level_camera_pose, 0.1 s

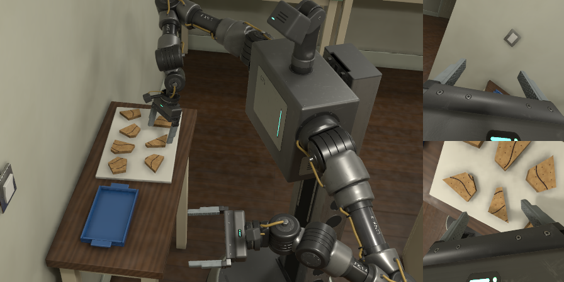R -128 1249 1532, -24 95 -19, -61 1 79, 110. L 1 989 830, -100 7 -3, -5 -42 90, 110. Camera 1325, 3 64 77, 100 -4 0
R468812633476595481439501579110 L500747457400507497495458590110

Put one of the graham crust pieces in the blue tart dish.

R468813634477596482439500580110
